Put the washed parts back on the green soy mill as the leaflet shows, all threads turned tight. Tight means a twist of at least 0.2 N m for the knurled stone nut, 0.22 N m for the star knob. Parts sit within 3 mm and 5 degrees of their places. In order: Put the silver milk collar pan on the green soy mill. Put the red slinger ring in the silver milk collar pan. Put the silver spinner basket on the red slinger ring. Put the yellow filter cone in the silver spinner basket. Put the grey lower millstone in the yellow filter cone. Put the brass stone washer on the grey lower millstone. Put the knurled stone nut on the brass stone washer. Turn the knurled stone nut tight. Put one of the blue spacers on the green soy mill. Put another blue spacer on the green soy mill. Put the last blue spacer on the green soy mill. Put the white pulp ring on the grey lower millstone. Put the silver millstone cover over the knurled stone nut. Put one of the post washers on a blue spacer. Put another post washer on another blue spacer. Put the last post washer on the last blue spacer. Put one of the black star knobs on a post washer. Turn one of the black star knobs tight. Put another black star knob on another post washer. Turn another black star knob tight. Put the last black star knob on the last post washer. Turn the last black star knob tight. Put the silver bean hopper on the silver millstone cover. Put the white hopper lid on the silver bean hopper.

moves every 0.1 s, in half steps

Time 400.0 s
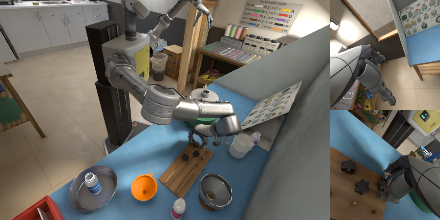C540 R555665377500600500426500567035t514525634i525576635m507576635r489543572e502576343 L577568589500600500404500530104t509510633i525388635m507387635r489387631e499578630

Rt500503500i500496500m500496500
Rt500503500i500496500m500496500
Rt500503500i500496500m500496500
Rt500503500i500496500m500495500
Rt500499500i500495500m500501500
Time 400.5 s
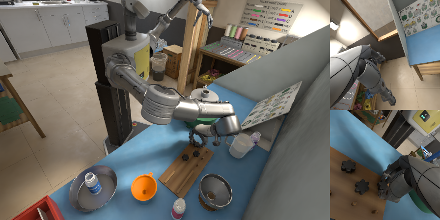C540 R555665377500600500426500567027t515527634i525571635m507571635r489543572e502576343 L577568589500600500404500530104t509510633i525388635m507387635r489387631e499578630

Rt501511498i499496499m500496498r500500498
Rt502524493i499491497m500491496r500500497
Rt504533488i498487495m499486494r500500497
R498496500t503530489i498485495m499486494r500500497
R498490500t503530489i497483494m499484494r500500497
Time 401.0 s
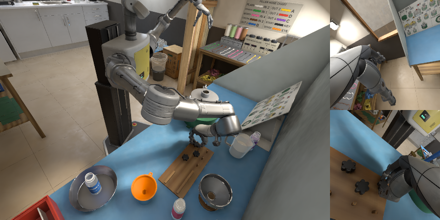C540 R555665377500600500426500567023t515531633i526570635m506570635r489543568e502576343 L577568589500600500404500530104t509510633i525388635m507387635r489387631e499578630

R498482498t502526491i498484495m500486495r500500497
R496476498t501520494i498488496m500489496r500500497
R496468500t501521493r500501497
R498462500t501521493r500501497
R498464498t501521493r500501497
